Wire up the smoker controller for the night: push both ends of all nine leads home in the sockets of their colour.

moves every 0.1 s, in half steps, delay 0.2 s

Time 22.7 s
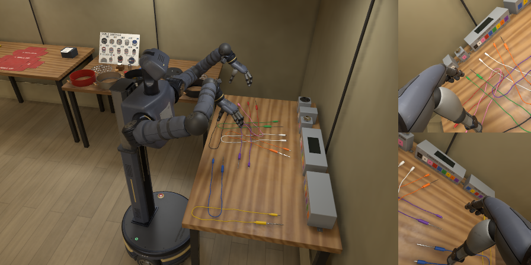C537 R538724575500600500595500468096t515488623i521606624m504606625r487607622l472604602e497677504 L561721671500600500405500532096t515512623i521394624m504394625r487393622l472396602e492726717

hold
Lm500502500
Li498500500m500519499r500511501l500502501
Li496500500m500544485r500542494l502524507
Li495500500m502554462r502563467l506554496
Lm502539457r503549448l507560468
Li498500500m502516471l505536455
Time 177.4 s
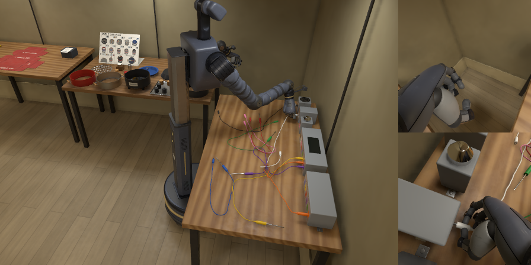C537 R657788680540588526476538410000t517535606i522556608m507545563r490543556l478542551e580738644 L571752791524594475428500431012t517473607i517434608m506456574r490460566l479461560e470741775

R514498501m500500499r500501499l500500499
R516498499
hold
hold
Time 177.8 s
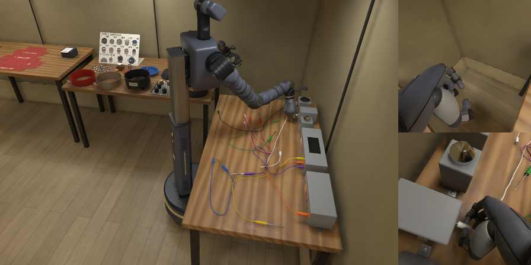C537 R658788681540588526476538410000t515536605i519556608m507545563r490543556l478542551e581737645 L570752791524594475428500430012t517473607i517434608m506456574r490460566l479461560e470741775

R514498499
hold
R516496499
R518496496
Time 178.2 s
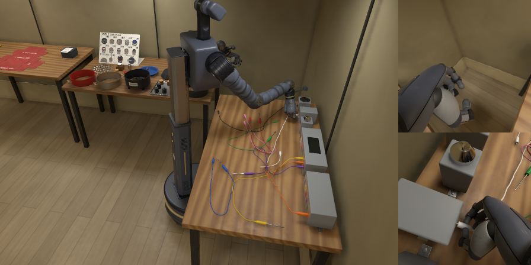C537 R658788681540588526476538410000t515536605i519556608m507545563r490543556l478542551e581737645 L570751791524594475428500430012t517473607i517434608m506456574r490460566l479461560e470741775

R520496496
R522498498
R524498498
R524496498
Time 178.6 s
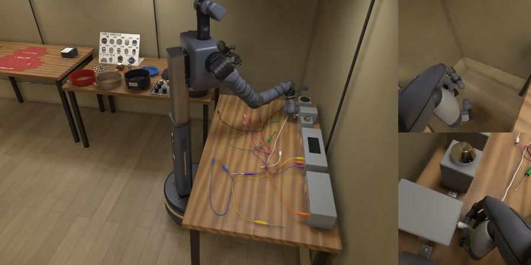C537 R659788681540588526476537410000t515537605i519556608m507545563r490543556l478542551e581737645 L570751791524594475428500430012t517473607i517434608m506456574r490460566l479461560e470741775

hold
R524496498
hold
hold
hold
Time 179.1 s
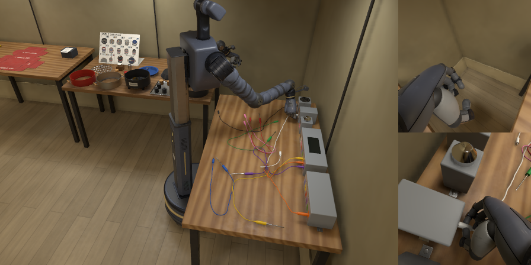C537 R659788681540588526476537410000t514537605i519556608m507545563r490543556l478542551e582736645 L570751791524594475428500430012t517473607i517434608m506456574r490460566l479461560e470741775

hold
R518496498
hold
hold
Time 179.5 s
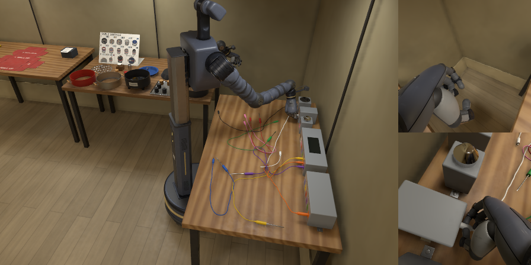C537 R660788680540588526476538410000t514537605i519556608m507545563r490543556l478542551e582736645 L570751791524594475428500431012t517473607i517434608m506456574r490460566l479461560e470741775

R520496496
R520498496
R522498496
hold
R524498498
hold
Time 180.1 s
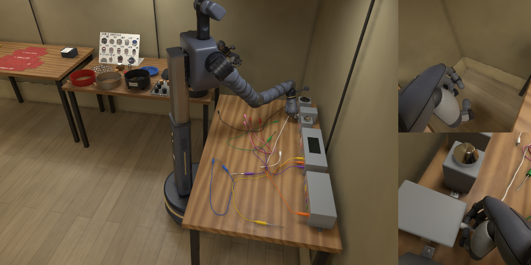C537 R660788680540588526476538410000t514537605i519556608m507545563r490543556l478542551e582735645 L570751791524594475428500430012t517473607i517434608m506456574r490460566l479461560e470741775

hold
hold
R516498499
R508498499
R502498500
